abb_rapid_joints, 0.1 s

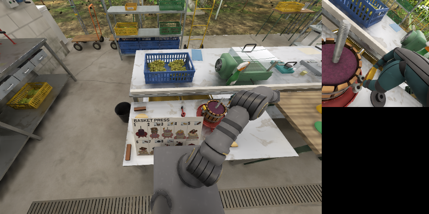R joints 40 50 -25 72 65 66 -86, 449 -359 213, -1 20 -98, 100 6 0, 19, tips 14 17 104, 13 61 105, 5 38 53. Torso joints 585. Base. Camera 12 155 807, 58 -2 -82, -4 -100 0
MoveAbsJ [39.7,50.3,-25.2,71.7,64.5,65.7,-85.7], vmax, fine, tool0;
g_MoveTo 19.3;
Set_thumb [13.8,17.2,104.3];
Set_index [12.6,60.6,105.1];
Set_middle [5.4,37.6,53.0];
Set_torso [584.9];
Set_base [0.0,0.0,0.0];

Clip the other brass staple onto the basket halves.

MoveAbsJ [39.6,50.3,-25.2,71.8,64.6,65.6,-85.6], vmax, fine, tool0;
g_MoveTo 4.0;
Set_thumb [16.8,56.2,86.3];
Set_index [18.5,22.7,86.3];
Set_middle [5.4,37.7,52.9];
